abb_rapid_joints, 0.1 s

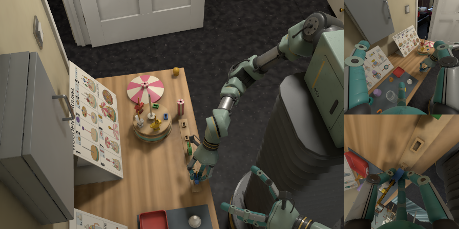R joints 31 20 -58 100 56 -88 -91, 467 -10 54, 31 32 -89, -95 12 -28, 9, tips 0 -22 150, 7 4 147, -7 4 146. L joints 10 40 27 138 -118 89 -104, 424 251 451, 67 -70 -25, -61 -71 34, 142, tips 0 82 147, 71 -41 147, -71 -41 147. Torso joints 453. Base. Camera 649 609 1406, -8 -56 -82, -99 17 -2
T_ROB_R: MoveAbsJ [30.5,19.8,-57.6,100.4,56.4,-87.8,-91.1], vmax, fine, tool0;
T_ROB_R: g_MoveTo 9.4;
T_ROB_R: Set_thumb [0.0,-21.8,150.4];
T_ROB_R: Set_index [7.0,3.9,147.1];
T_ROB_R: Set_middle [-7.1,4.1,146.5];
T_ROB_L: MoveAbsJ [10.4,40.5,26.8,137.9,-118.1,88.6,-104.5], vmax, fine, tool0;
T_ROB_L: g_MoveTo 142.1;
T_ROB_L: Set_thumb [0.0,82.0,146.6];
T_ROB_L: Set_index [71.1,-41.0,146.5];
T_ROB_L: Set_middle [-71.1,-41.0,146.5];
Set_torso [452.9];
Set_base [0.0,0.0,0.0];

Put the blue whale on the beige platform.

T_ROB_R: MoveAbsJ [32.7,22.1,-56.7,104.8,61.2,-92.5,-88.1], vmax, fine, tool0;
T_ROB_R: g_MoveTo 0.0;
T_ROB_R: Set_thumb [0.0,-12.2,147.2];
T_ROB_R: Set_index [2.6,-3.2,143.7];
T_ROB_R: Set_middle [-3.5,-3.9,142.9];
Set_base [0.0,0.1,0.0];
